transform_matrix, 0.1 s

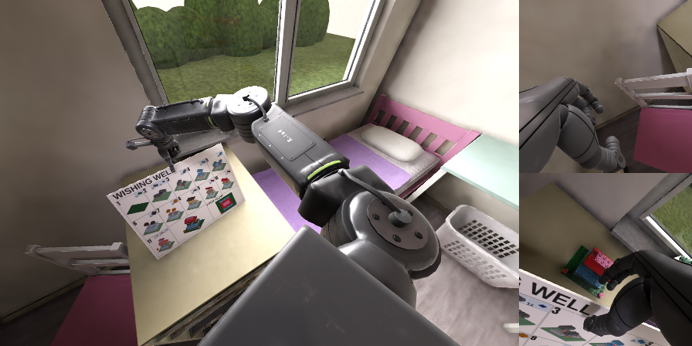R 664 -151 1078, -25 8 -97, 92 -31 -26, 45, tips 13 11 105, 20 68 105, 5 68 105, -8 34 53, -18 33 48. L 512 410 1156, 0 0 -100, -100 0 0, 22, tips 14 -16 90, 13 -63 92, 5 -37 63, -8 -34 55, -18 -33 50. Base. Head -45 48. Camera 111 -55 1534, 47 -48 -74, -71 -71 0
right matrix: 0.318 0.915 -0.247 0.664 0.948 -0.307 0.084 -0.151 0.001 -0.260 -0.966 1.078; gripper: 0.045; thumb: 0.013 0.011 0.105; index: 0.020 0.068 0.105; middle: 0.005 0.068 0.105; ring: -0.008 0.034 0.053; little: -0.018 0.033 0.048
left matrix: 0.005 -1.000 -0.002 0.512 -1.000 -0.005 -0.001 0.410 0.001 0.002 -1.000 1.156; gripper: 0.022; thumb: 0.014 -0.016 0.090; index: 0.013 -0.063 0.092; middle: 0.005 -0.037 0.063; ring: -0.008 -0.034 0.055; little: -0.018 -0.033 0.050
base: 0.000 0.000 0.000
head: -0.788 0.830

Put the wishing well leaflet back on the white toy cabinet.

right matrix: 0.318 0.916 -0.245 0.677 0.948 -0.307 0.084 -0.154 0.001 -0.259 -0.966 1.111; gripper: 0.046; thumb: 0.013 0.010 0.105; index: 0.020 0.069 0.105; middle: 0.005 0.068 0.106; ring: -0.008 0.034 0.055; little: -0.017 0.033 0.048
left matrix: 0.005 -1.000 -0.002 0.512 -1.000 -0.005 0.000 0.410 0.000 0.002 -1.000 1.156; thumb: 0.014 -0.015 0.090; middle: 0.006 -0.037 0.062; little: -0.018 -0.033 0.049
head: -0.787 0.830
